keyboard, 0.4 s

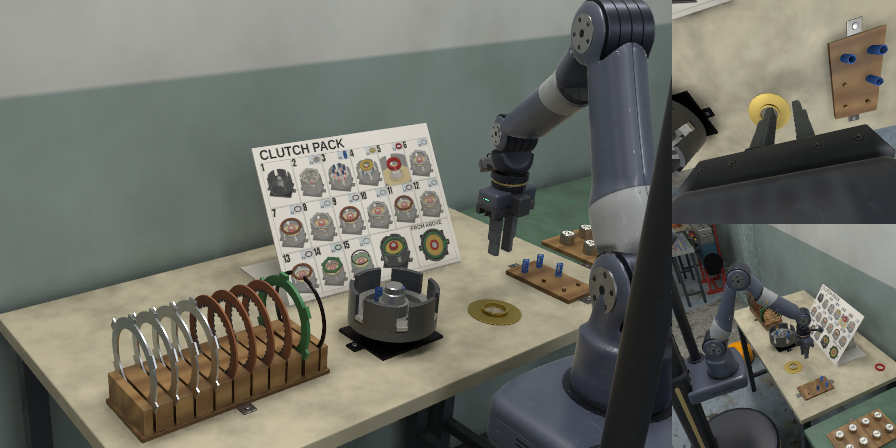R 341 643 1498, 0 100 0, 79 0 61, 26. Base. Camera 749, 2 38 93, 100 -5 0

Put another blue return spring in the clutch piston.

> d79 f14 w45
